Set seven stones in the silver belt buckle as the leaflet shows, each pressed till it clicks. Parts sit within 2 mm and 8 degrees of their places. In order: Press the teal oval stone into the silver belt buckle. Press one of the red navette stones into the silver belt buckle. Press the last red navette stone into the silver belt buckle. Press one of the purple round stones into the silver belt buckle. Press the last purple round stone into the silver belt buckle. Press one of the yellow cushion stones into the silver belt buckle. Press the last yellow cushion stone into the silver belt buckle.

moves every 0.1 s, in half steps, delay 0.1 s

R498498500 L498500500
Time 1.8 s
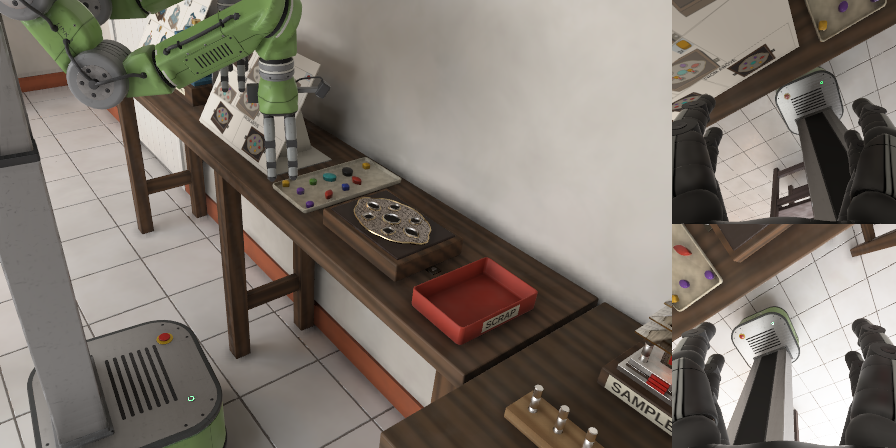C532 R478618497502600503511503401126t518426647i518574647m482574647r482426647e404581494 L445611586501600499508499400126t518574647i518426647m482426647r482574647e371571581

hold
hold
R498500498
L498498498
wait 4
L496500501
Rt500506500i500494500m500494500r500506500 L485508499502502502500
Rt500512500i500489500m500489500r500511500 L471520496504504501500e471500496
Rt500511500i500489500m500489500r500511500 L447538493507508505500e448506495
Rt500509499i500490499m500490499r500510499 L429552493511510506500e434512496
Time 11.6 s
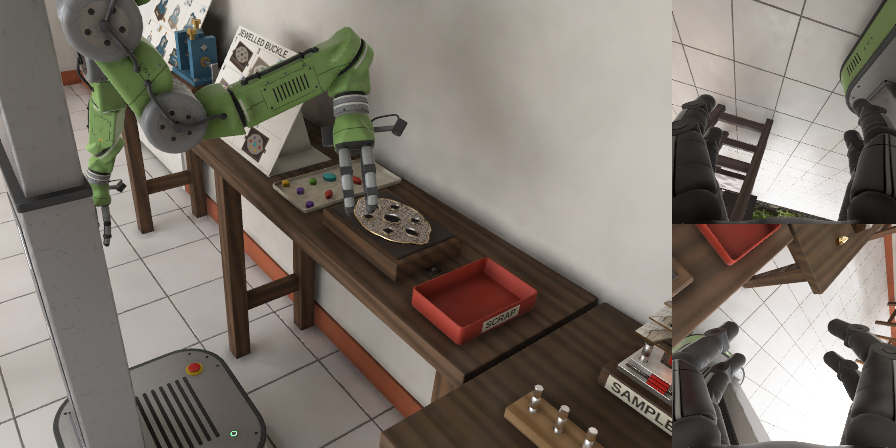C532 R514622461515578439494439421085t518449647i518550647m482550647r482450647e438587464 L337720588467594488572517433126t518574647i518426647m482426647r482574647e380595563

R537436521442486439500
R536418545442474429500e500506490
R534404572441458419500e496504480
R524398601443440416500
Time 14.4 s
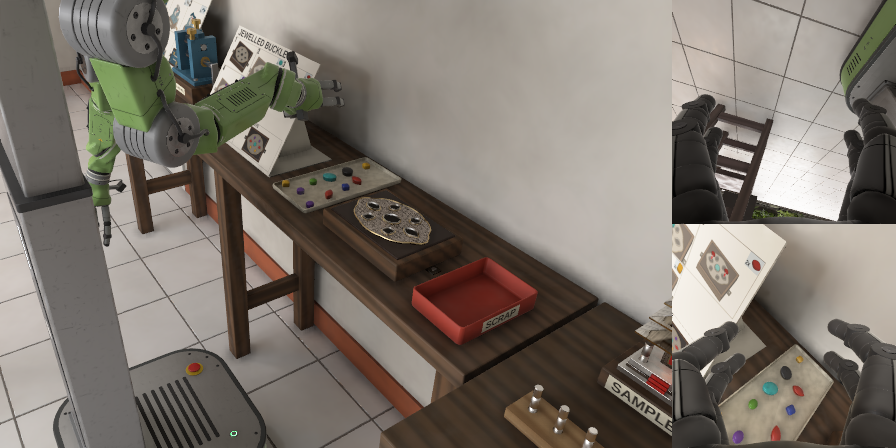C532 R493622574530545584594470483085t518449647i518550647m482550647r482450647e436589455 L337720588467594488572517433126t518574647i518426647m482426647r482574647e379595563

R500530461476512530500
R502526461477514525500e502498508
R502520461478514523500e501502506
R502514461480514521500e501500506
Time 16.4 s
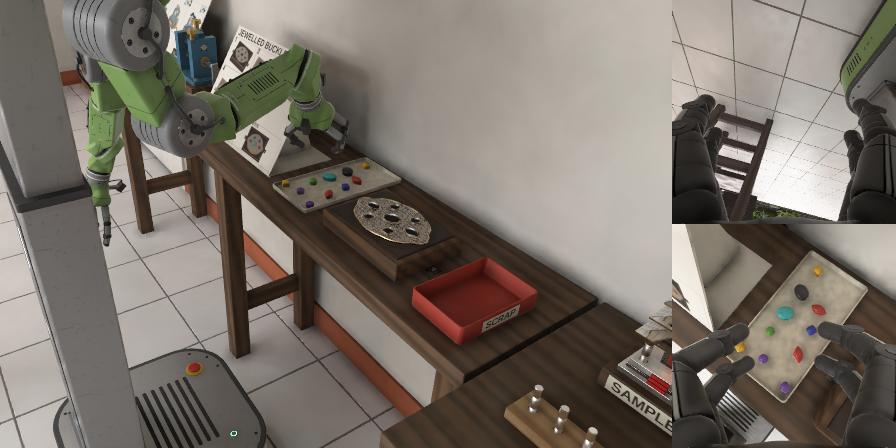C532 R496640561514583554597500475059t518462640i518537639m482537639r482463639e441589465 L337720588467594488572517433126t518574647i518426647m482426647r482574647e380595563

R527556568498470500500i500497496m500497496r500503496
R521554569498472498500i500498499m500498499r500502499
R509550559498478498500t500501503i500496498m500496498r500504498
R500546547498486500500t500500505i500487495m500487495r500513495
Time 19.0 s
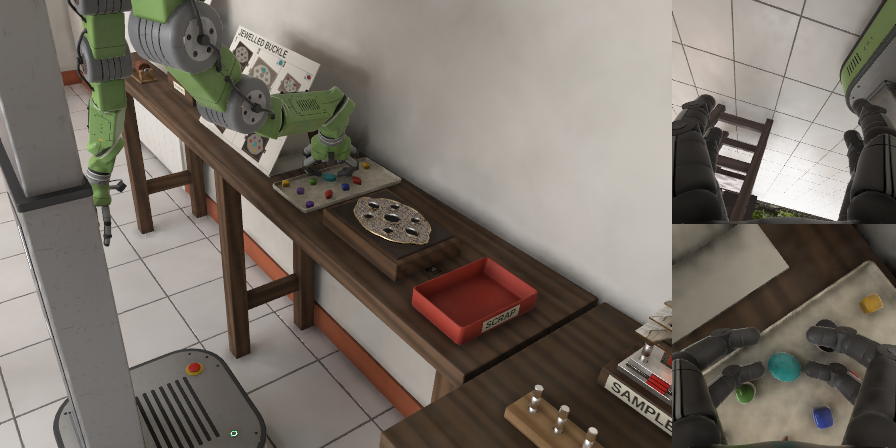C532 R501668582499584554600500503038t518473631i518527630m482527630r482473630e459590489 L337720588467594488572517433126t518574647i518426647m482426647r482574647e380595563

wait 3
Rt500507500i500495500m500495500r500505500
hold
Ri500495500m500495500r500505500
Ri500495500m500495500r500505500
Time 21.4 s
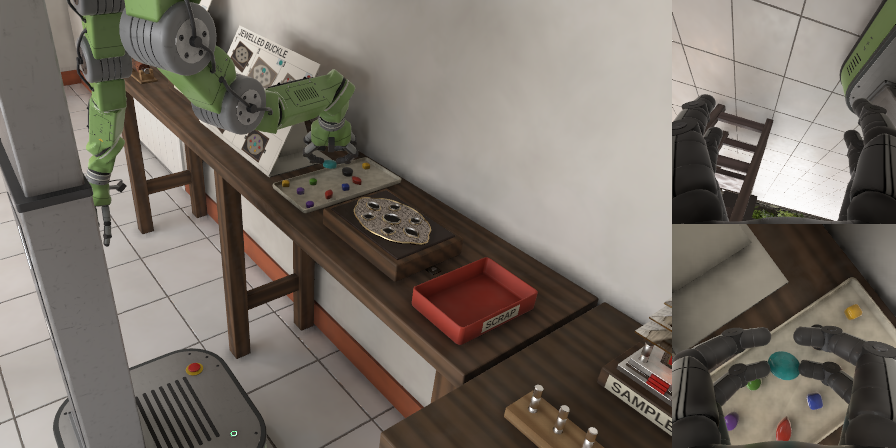C532 R501658582499584554600499502019t518482630i518517630m482521631r482478632e457589487 L337720588467594488572517433126t518574647i518426647m482426647r482574647e380595563

R500492498m500494498r500507498
Rm500493498
Rm500492498r500508497
Rm500492497
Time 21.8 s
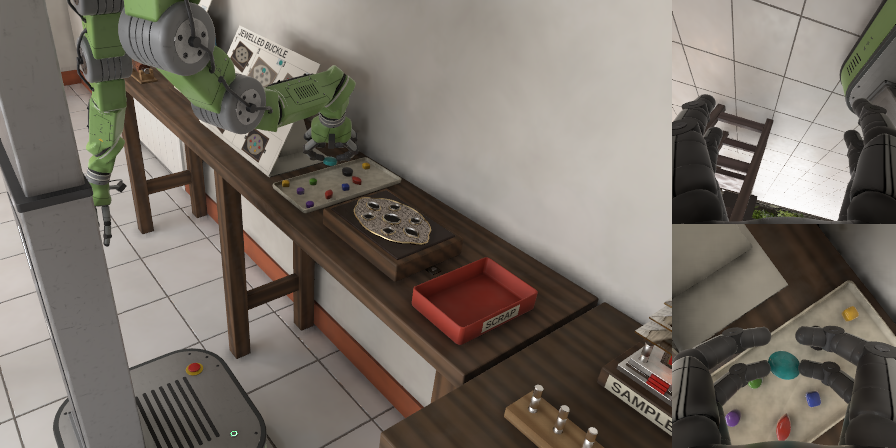C532 R501657582499584554600499502020t518482631i518518630m482521632r482479632e457589487 L337720588467594488572517433126t518574647i518426647m482426647r482574647e380595563

R499492496m500491496r500509496
R503478493500502500500
R511462477500506500500m500490495r500510495
R527450453500510500500r500511495
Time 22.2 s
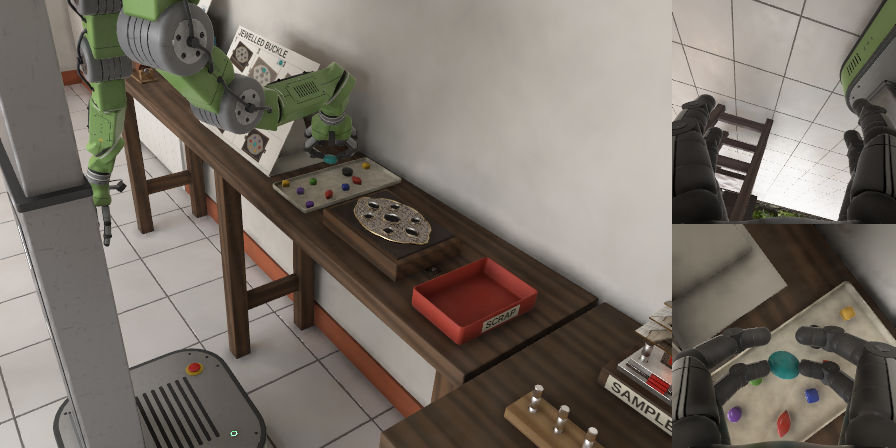C532 R502654581500584554600499501020t518482631i518518630m482521632r482479632e457589486 L337720588467594488572517433126t518574647i518426647m482426647r482574647e380595563

R540450430500516500500m500489495r500511494
R549454416500520500500r500512494
R554464408500522502500m500488494
R555468406500524500500r500513493
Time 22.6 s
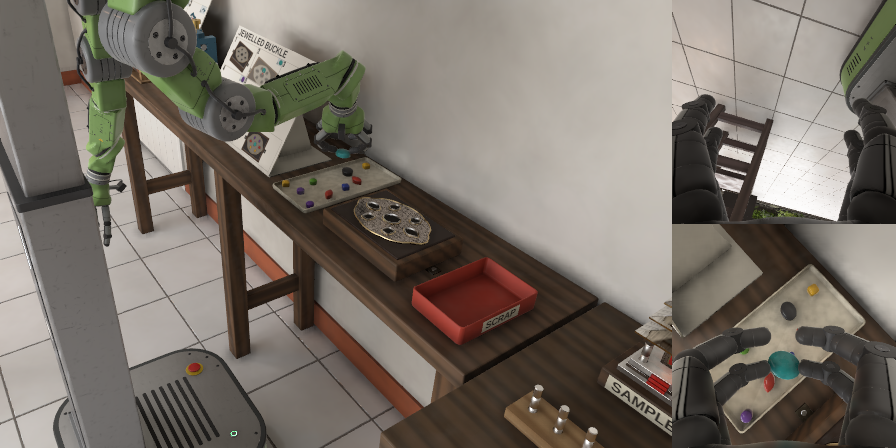C532 R510644567506584553599500490020t518482631i518518630m482521632r482479632e454589479 L337720588467594488572517433126t518574647i518426647m482426647r482574647e380595563

R555474406500526500500m500487493r500514493e481504467
R555480406500526500500r500514492e482506473
R555488404498526500500m500486492r500515492
R554492402498526500500
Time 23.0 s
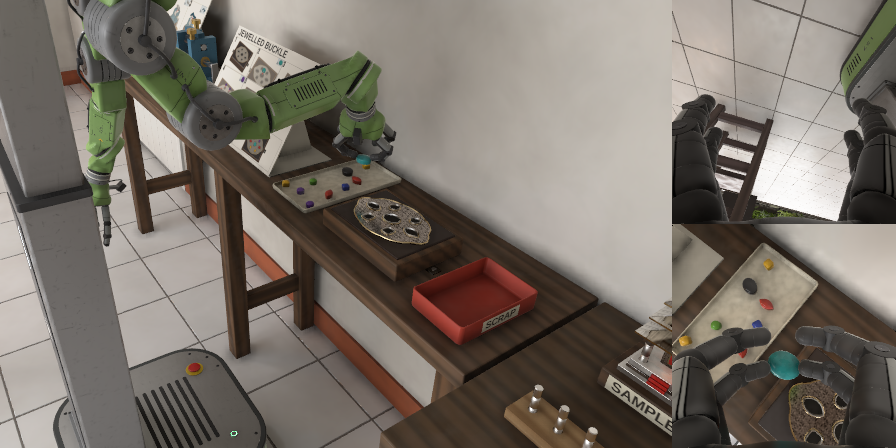C532 R522639547515584552596500472020t518482631i518518630m482521632r482479632e450589472 L337720588467594488572517433126t518574647i518426647m482426647r482574647e380596562

R553494407498526500500m500485491r500516491
R549498416500524498500
R539504434500518498500m500484491
R522512458498510498500m500483491r500517490
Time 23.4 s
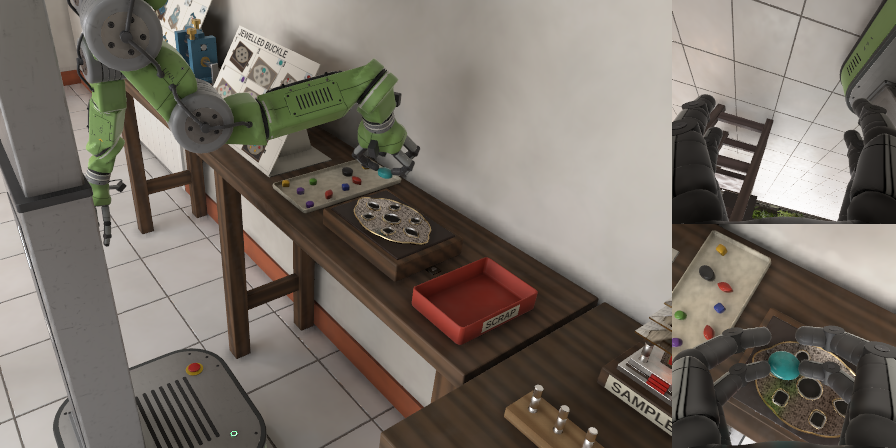C532 R533639529523584549590501456020t518482631i518518630m482522632r482479632e448589469 L337720588467594488572517433126t518574647i518426647m482426647r482574647e380596562

R510512479498506500500
R505508493m500482490r500518489
hold
Rr500519488
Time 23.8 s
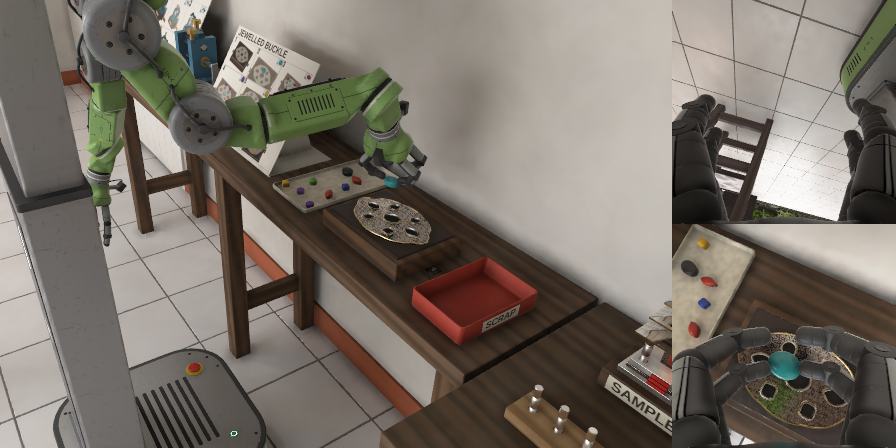C532 R535641526525584548588501453020t518482631i518518630m482522632r482479632e448589469 L337720588467594488572517433126t518574647i518426647m482426647r482574647e380596562

R498498498m500481489
R499504494m500480489r500520488
R499516486500498498500
R500530473500496498500m500479488r500521487
R500544461500496500500
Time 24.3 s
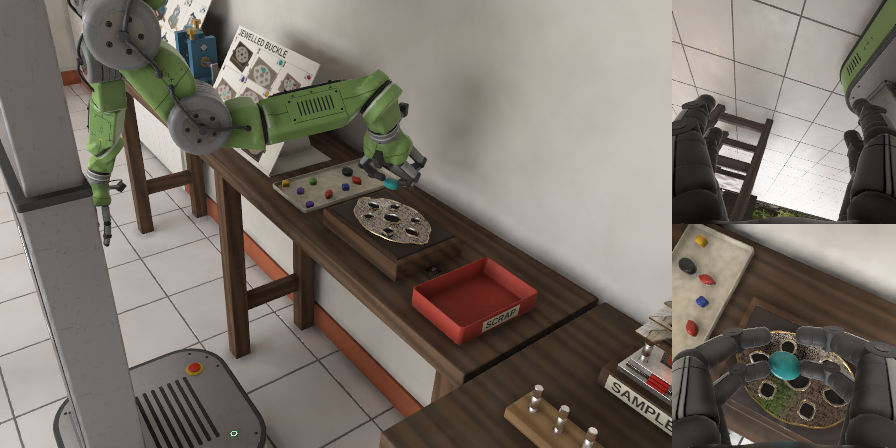C532 R535642525525584547589500453020t518482631i518518630m482522632r482479632e447589468 L337720588467594488572517433126t518574647i518426647m482426647r482574647e380596562

R499546459500496500500m500478487
R499534469502496498500r500522486
R500520482m500477487
Rm500477486r500523485
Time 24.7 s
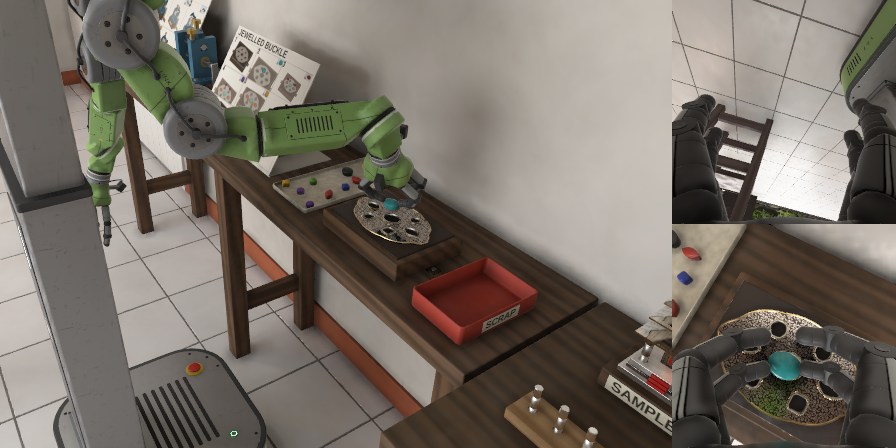C532 R536650518524584549590500456020t518482631i518518630m482522631r482479632e446591468 L337720588467594488572517433126t518574647i518426647m482426647r482574647e380596562

Rm500476486
hold
Rm500476485r500524484
R500502498m500475485
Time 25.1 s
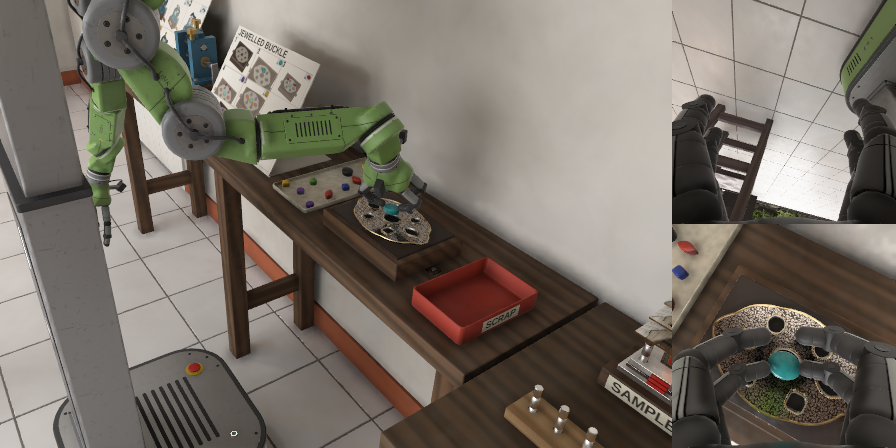C532 R535652517524584549590499457020t518482631i518518630m482522632r482479632e446591467 L337720588467594488572517433126t518574647i518426647m482426647r482574647e380596562

R502510498498500502500r500525483
R502516500m500474484
R502518500
R500516498m500473483r500526482
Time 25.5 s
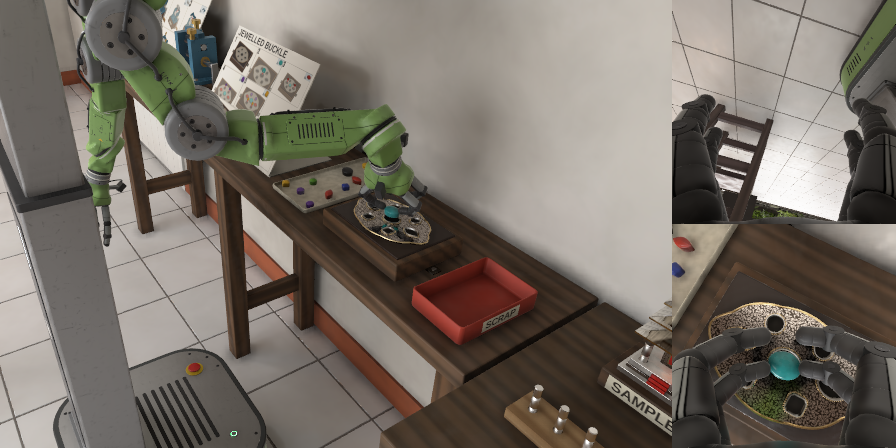C532 R536654517523585548590500457020t518482631i518518630m482522631r482479632e447591468 L337720588467594488572517433126t518574647i518426647m482426647r482574647e380596562

R500512498
R500510498r500527481
R498512498m500472482
R498514498
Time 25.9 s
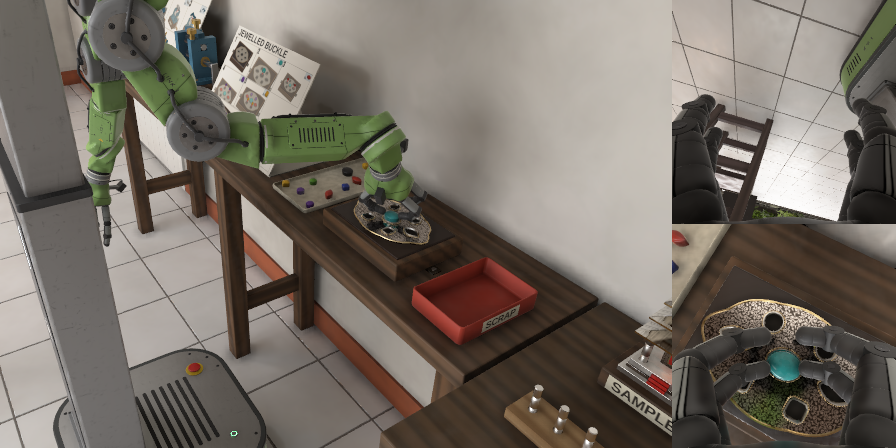C532 R536657517523584548590500457020t518482631i518518630m482521631r482478631e448592468 L337720588467594488572517433126t518574647i518426647m482426647r482574647e380596562

R498522500r500528480
R498530500m500471481
R498536500m500471482r500529481
R498538498r500531481
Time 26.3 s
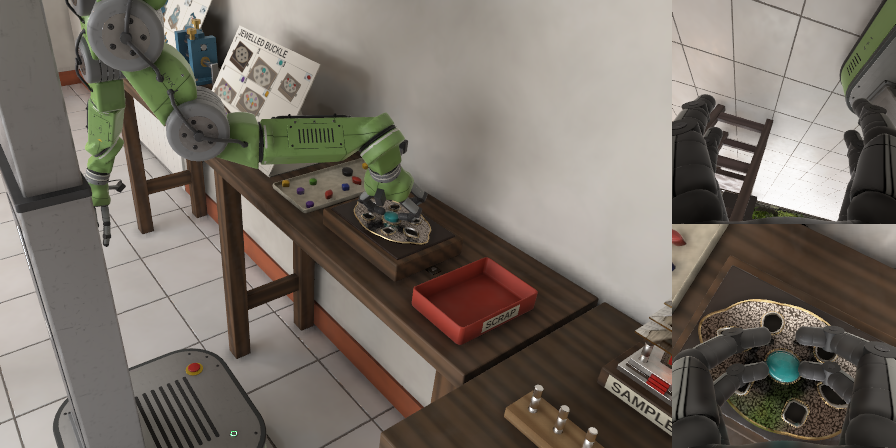C532 R536657517524584548590499456020t518482631i518518630m482521629r482477629e448592468 L337720588467594488572517433126t518574647i518426647m482426647r482574647e380596563

R496536499m500472484r500531483
hold
Rm500472485r500532484
Rm500472486r500531485
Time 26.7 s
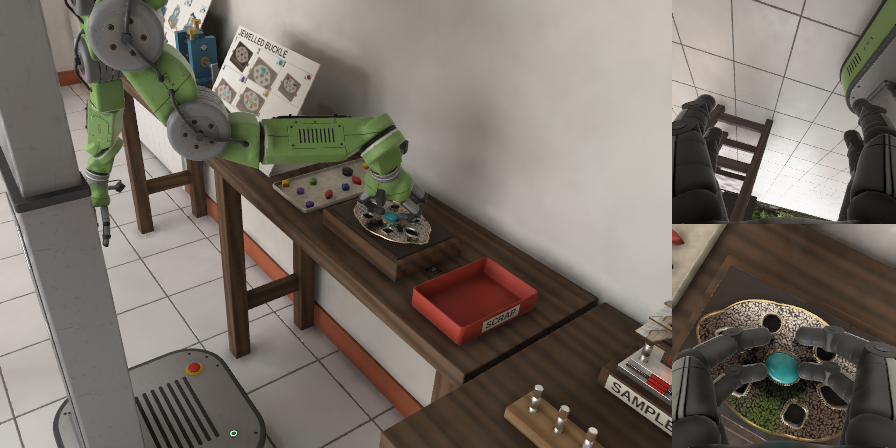C532 R537658517524585548590499456020t518482631i518518630m482520628r482476628e449592468 L337721588467594488572517433126t518574647i518426647m482426647r482574647e380596563

R494532499t500492500i500508500m500479489r500525488
R494524499t500489501i500511500m500483491r500522490
R496516499m500485491r500520490
R496508499t500496500m500486492r500519491
R495498497m500487493r500518492
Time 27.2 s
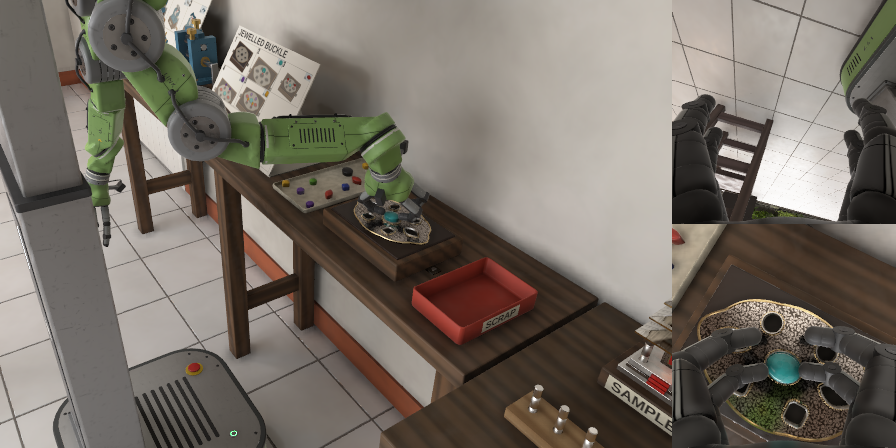C532 R536658517524585547590499456038t518472631i518527630m482521628r482477628e449592468 L337721588467594488572517433126t518574647i518426647m482426647r482574647e380596562

R497488497m500488494r500516493
R496470499m500488495r500514493
R495446505m500489495r500513493
R478436523m500497498r500501499
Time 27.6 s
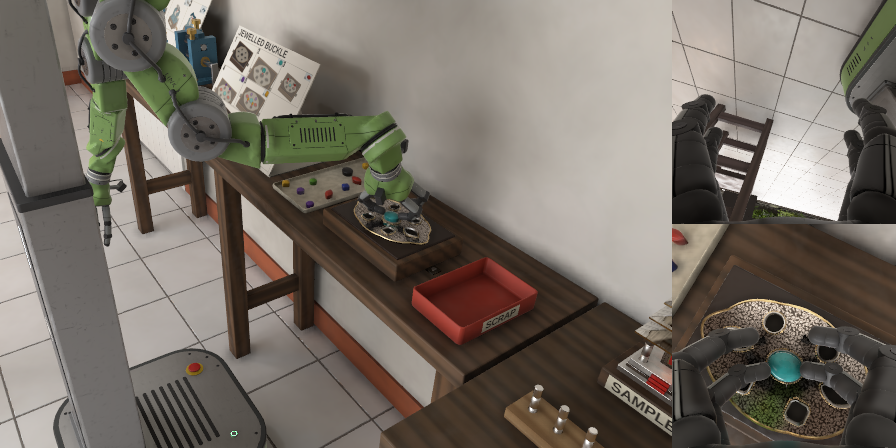C532 R536656517523585548590500457041t518471631i518529630m482519628r482484627e448591468 L337720588467593488572517433126t518574647i518426647m482426647r482574647e380596562

R458444550500498500500m500512505r500486507
R442460572m500515506r500482507
R436476583500496502500m500512505r500486505
R435498588500496502500
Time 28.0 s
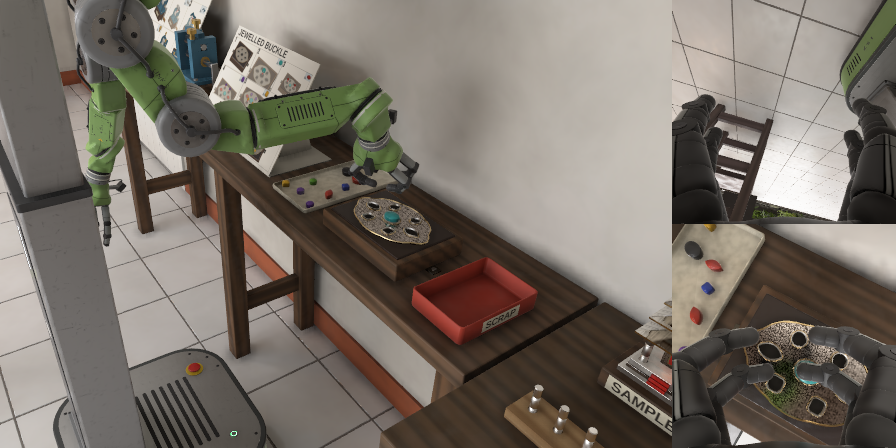C532 R529644526523585548590499457041t518471631i518529630m482522629r482479629e443589467 L337720588467594488572517433126t518574647i518426647m482426647r482574647e380596562

R435518586500496502500
R434538582500496502500
R437550579m500501500r500499500
R442554572500496500500
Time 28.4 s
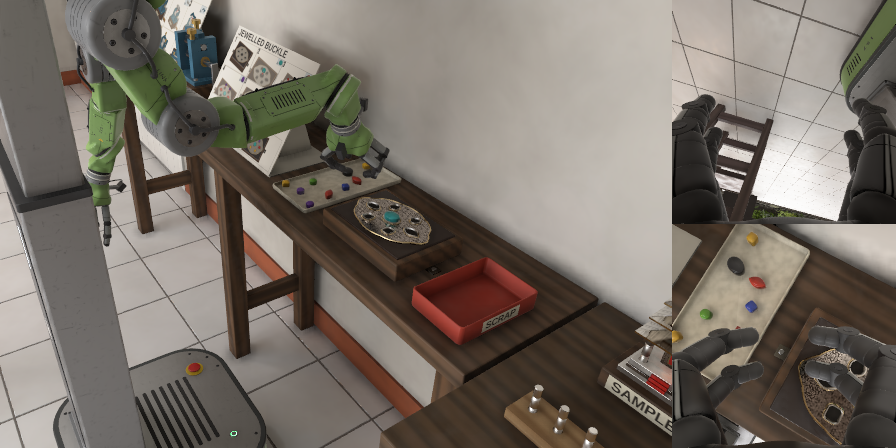C532 R515647544521585547591500459041t518471631i518529630m482528631r482472631e442589466 L337720588467594488572517433126t518574647i518426647m482426647r482574647e380596562

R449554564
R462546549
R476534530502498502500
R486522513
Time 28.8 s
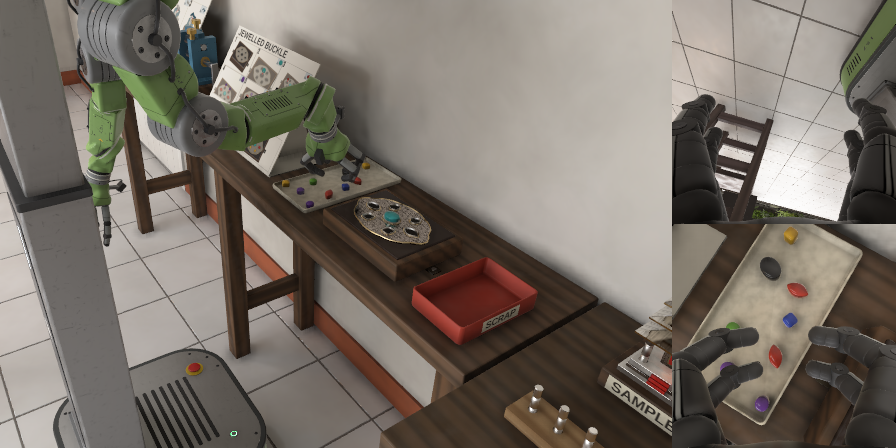C532 R504658558521586547592499460041t518471631i518529630m482529631r482471631e444591469 L337720588467594488572517433126t518574647i518426647m482426647r482574647e380596562

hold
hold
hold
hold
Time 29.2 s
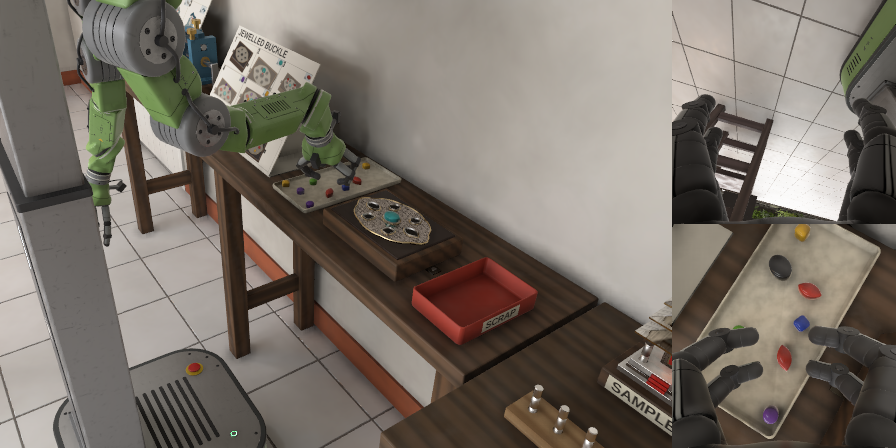C532 R503660560520585548592500461041t518471631i518529630m482529631r482471631e445591469 L337720588467594488572517433126t518574647i518426647m482426647r482574647e380596562

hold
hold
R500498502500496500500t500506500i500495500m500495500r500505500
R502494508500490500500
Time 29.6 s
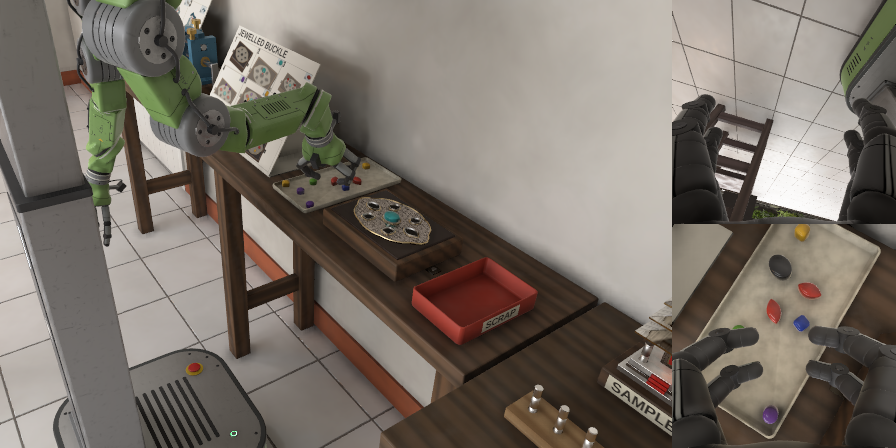C532 R503660560520585548592500461041t518471631i518529630m482529631r482471631e445591469 L337720588467594488572517433126t518574647i518426647m482426647r482574647e380596562

R502486518500480500500i500495500m500495500r500505500
R504482528502472498500i500495500m500495500r500505500
R503482532502466498500t500501500i500496500r500504500
R502488530500464500500t500502500
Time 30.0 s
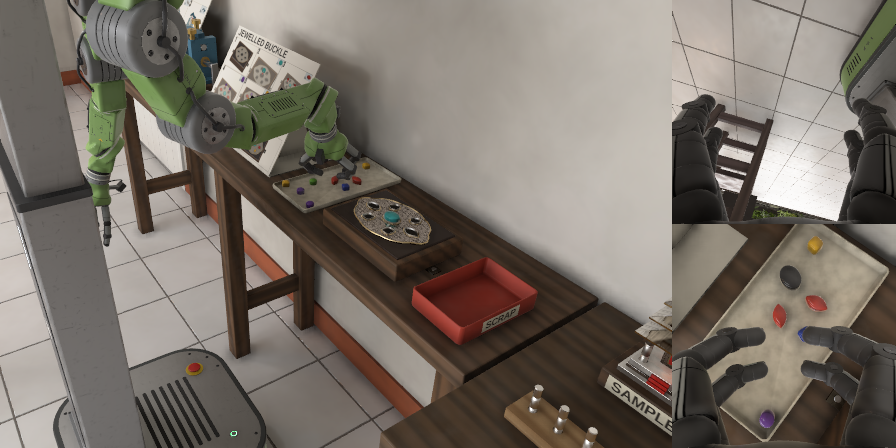C532 R503658564514585550596500473030t518477631i518523630m482523631r482477630e447591472 L337720588467594488572517433126t518574647i518426647m482426647r482574647e380596562

R503500532500464502500t500499499m500498499
R505514532500464500500t500501499i500495499m500495498r500505499
R504516528502468500500t500499500i500499500m500499500r500501500
R502512520502472500500t500503500i500497499m500497499r500503499
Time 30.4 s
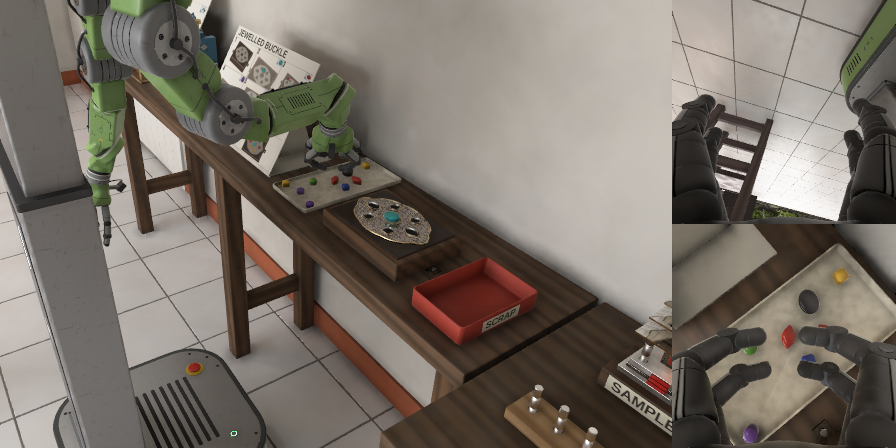C532 R503658571501585552600499499026t518478630i518520630m482519630r482480630e454590480 L337720588467594488572517433126t518574647i518426647m482426647r482574647e380596562

R501508512500480502500t500502501i500502501m500502501r500498501
R499504506500488500500
hold
R500500498r500499500
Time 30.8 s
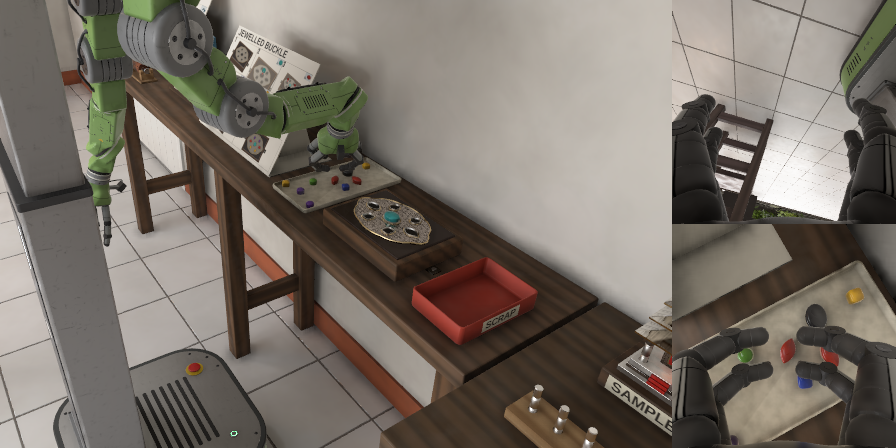C532 R503661574493585552599500514023t518480631i518519630m482519630r482481631e459589485 L337720588467594488572517433126t518574647i518426647m482426647r482574647e380596562

hold
hold
R500498498500504500500i500499500
R500496500500508500500
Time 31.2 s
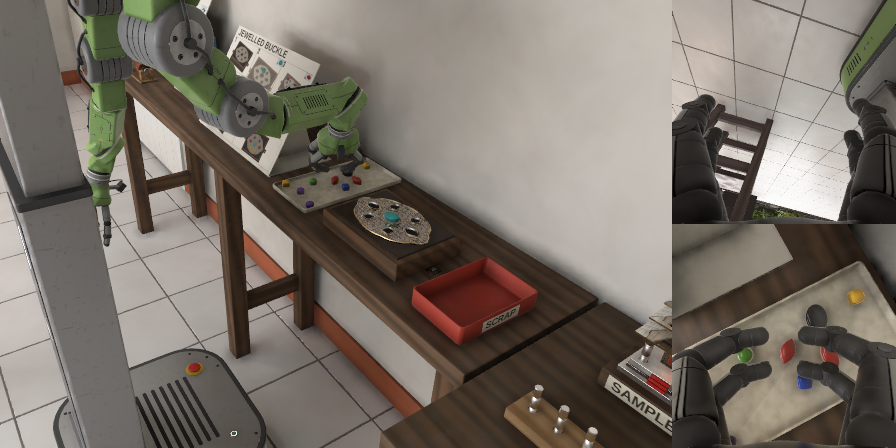C532 R503661574493585552599499515024t518480631i518520631m482520631r482480631e459589485 L337720588467594488572517433126t518574647i518426647m482426647r482574647e380596562

R501494504502518502500
R502494508502526502500
R504496509500530500500
R506496511500532500500
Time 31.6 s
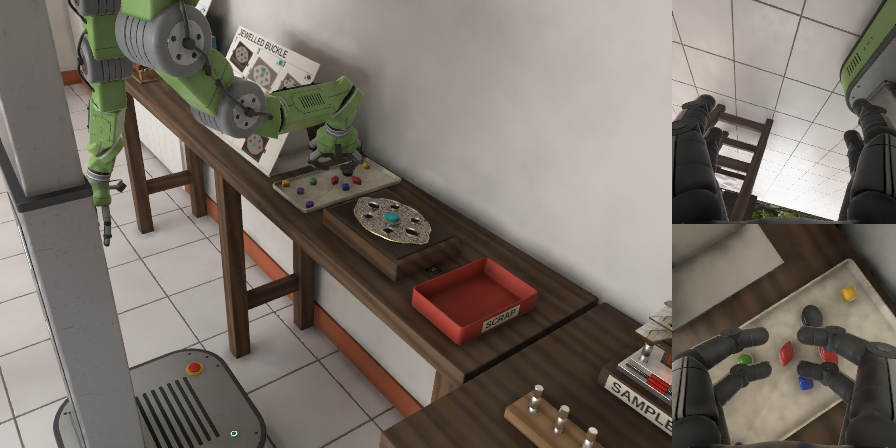C532 R504660575498585553600500503023t518480631i518519631m482520631r482480631e457590484 L337720588467594488572517433126t518574647i518426647m482426647r482574647e380596562

R504500509502528500500r500501500
R503502505502524500500
R502502502500518500500
R502500500500512500500
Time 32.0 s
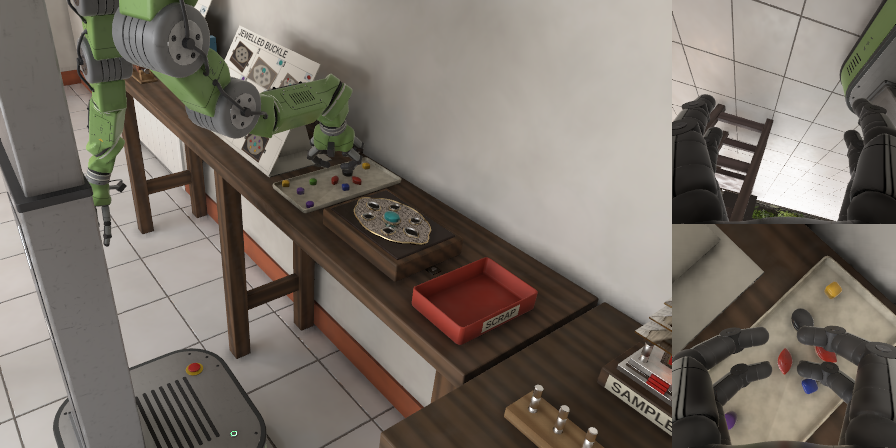C532 R505660578509584553599500483023t518480631i518519631m482520631r482480631e455590484 L337720588467594488572517433126t518574647i518426647m482426647r482574647e380596562

R500500500
Re498506498
Le498498502
hold
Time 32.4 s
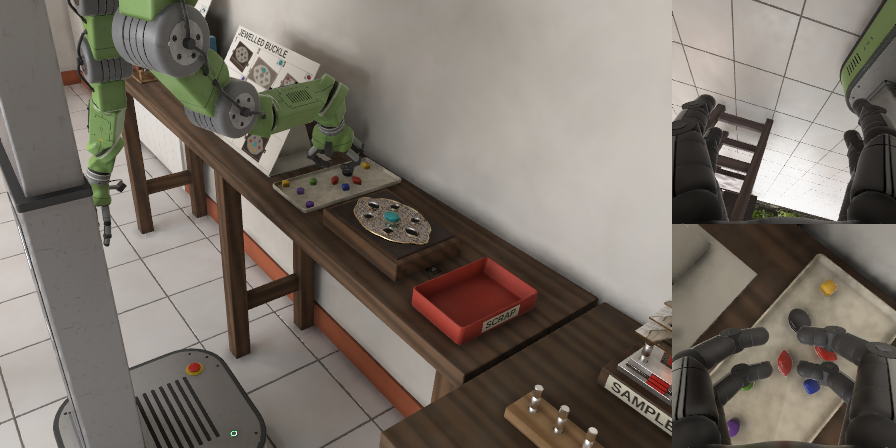C532 R506660578511584552598500478023t518480631i518519631m482520631r482481631e455590484 L337720588467594488572517433126t518574647i518426647m482426647r482574647e380596562

hold
hold
hold
R499508496
R499518496500500498500
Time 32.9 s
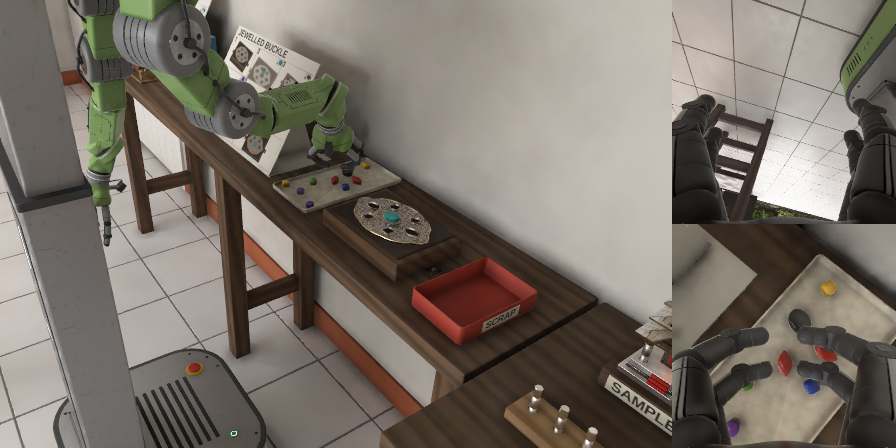C532 R506660578511584552598500478023t518480631i518519631m482520631r482481631e455590484 L337720588467594488572517433126t518574647i518426647m482426647r482574647e380595563

R500528498
R500530498
R500526498
R499520496
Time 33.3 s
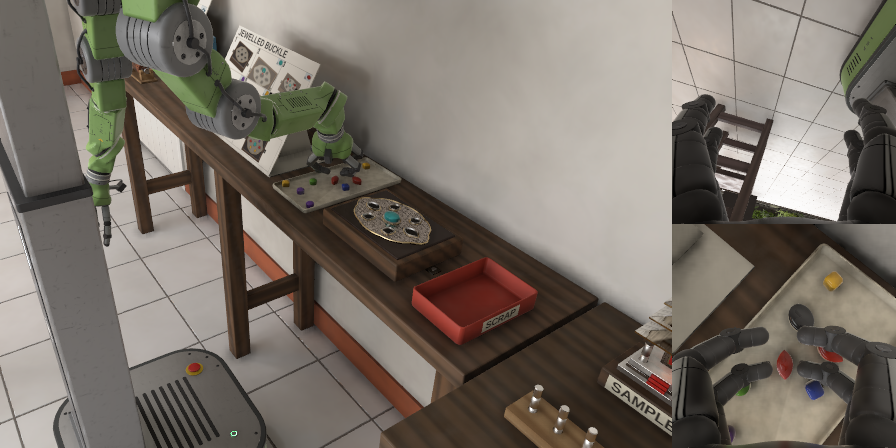C532 R506666578512585552598500478023t518480631i518519631m482520631r482481631e456591485 L337720588467594488572517433126t518574647i518426647m482426647r482574647e380595563

R500510498
hold
hold
hold
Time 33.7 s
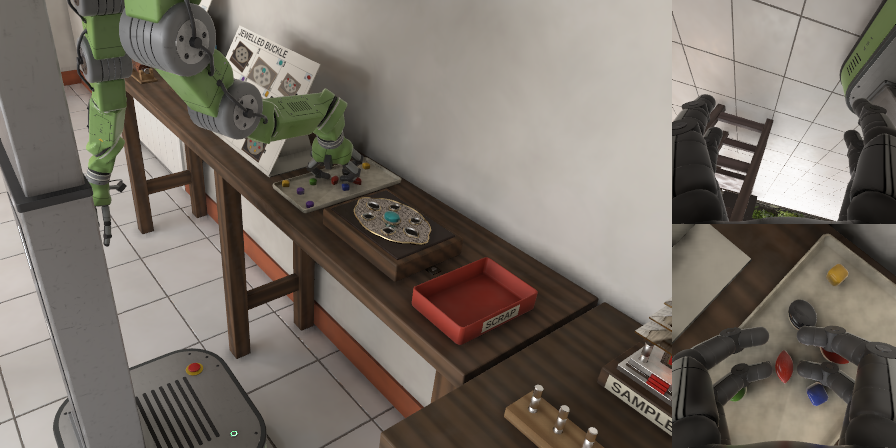C532 R506669578512585552598500478023t518480631i518519631m482520631r482481631e456591486 L337720588467594488572517433126t518574647i518426647m482426647r482574647e380595563

Rt500505499i500495500m500495500r500505500
hold
Rt500505500i500495500m500495500r500505500
Rt500503500i500496500m500495500r500504500
Rt500503500
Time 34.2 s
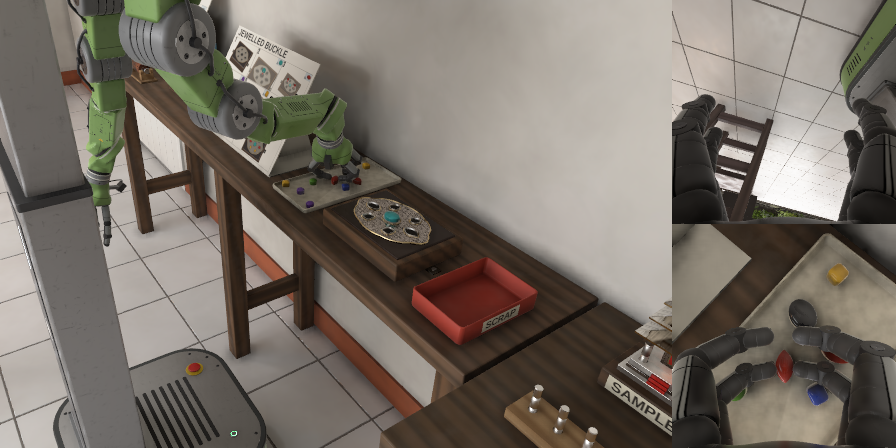C532 R506669578512585552598500478014t518485630i518515631m482515631r482485631e456591486 L337720588467594488572517433126t518574647i518426647m482426647r482574647e380595563

Rt500498499i500499499m500499499r500502499
Rt500500499i500497498m500496497r500505497
Rt500502498i500494496m500492495r500508495
Rt500504498i500493496m500491495r500509495
hold
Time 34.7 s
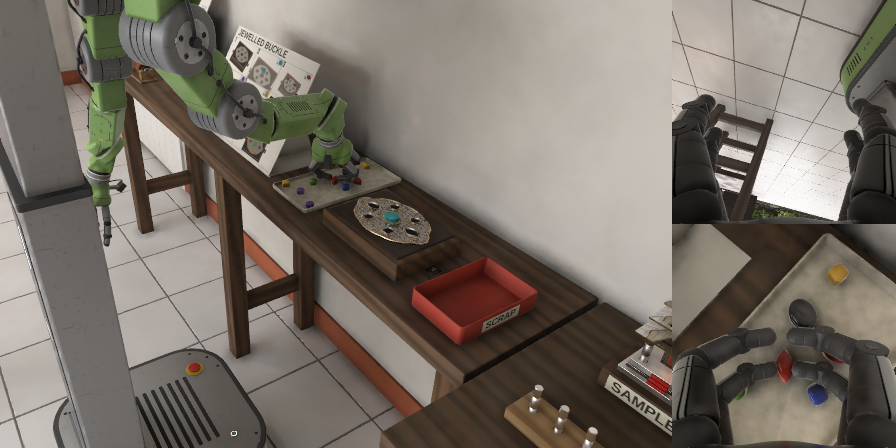C532 R506669578512585552598500478006t518487629i518509628m482515631r482486631e456591486 L337720588467594488572517433126t518574647i518426647m482426647r482574647e380595563

Ri500498499
hold
R500496498
R500492498
R500482498
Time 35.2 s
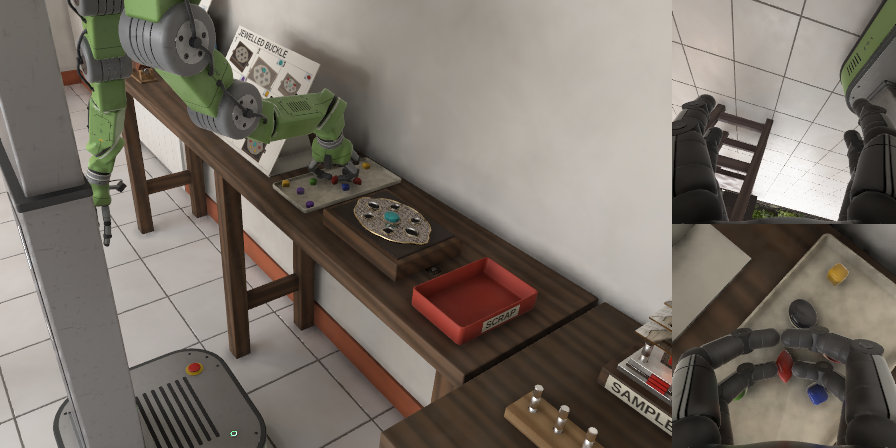C532 R506668578512585552598500478000t518489628i518506626m482515631r482486631e456591485 L337720588467594488572517433126t518574647i518426647m482426647r482574647e380595563

R500472498t500499500i500500501r500508496
R500462498i500501501m500492496
R500458498
R500462498
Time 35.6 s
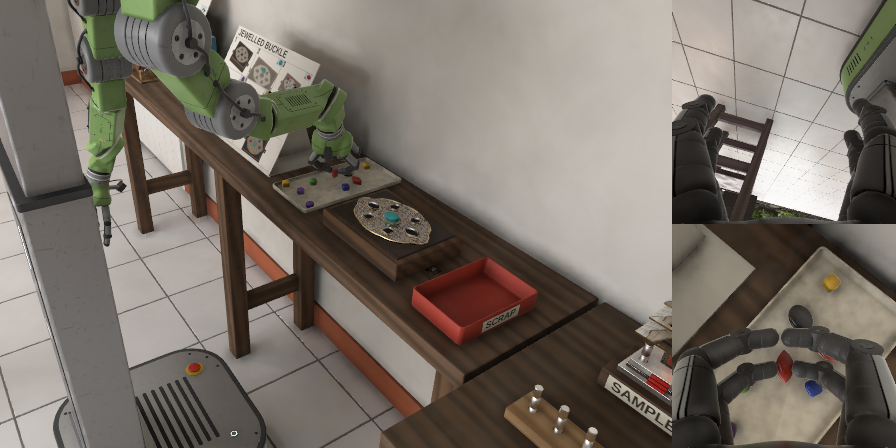C532 R506662578512585552598500478001t518489628i518506627m482515631r482486631e455590484 L337720588467594488572517433126t518574647i518426647m482426647r482574647e380595563

R500472498
R500484498m500491496
R500492500i500499500
R500498498m500491495r500509495
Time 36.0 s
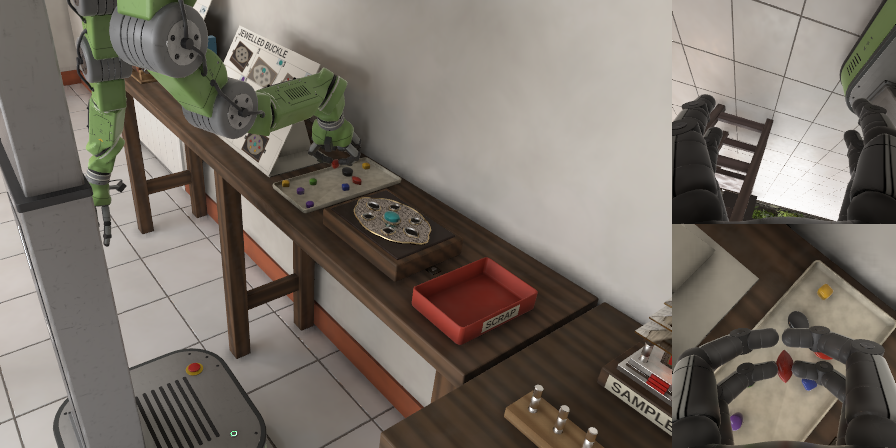C532 R506657578512585552598499478002t518488628i518506627m482515631r482486631e454590483 L337720588467594488572517433126t518574647i518426647m482426647r482574647e380595563

hold
Rm500491495
R499492496
R501476494500498500500r500508496
R507460476502490500500i500501500
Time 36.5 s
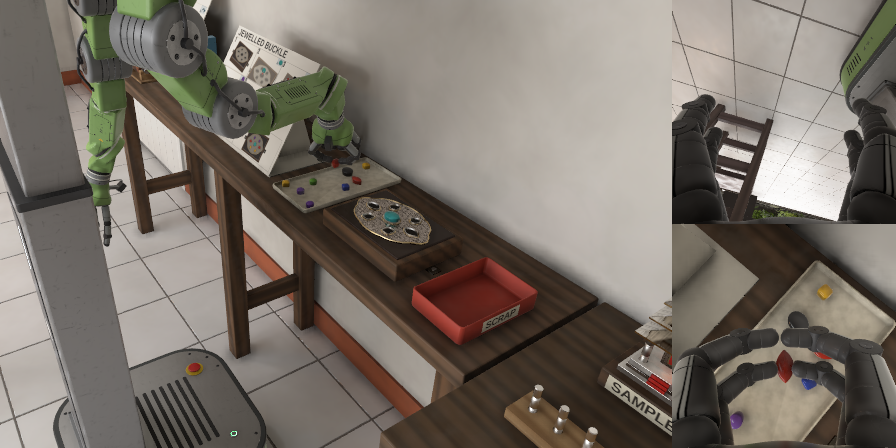C532 R506656578512585552598500478001t518488628i518506627m482515631r482486631e454590483 L337720588467594488572517433126t518574647i518426647m482426647r482574647e380595563

R516450450502478500500
R523454425500468500500m500492496e498502472
R529460416500462500500e506500478
R530470414500460502500m500491495e511496485
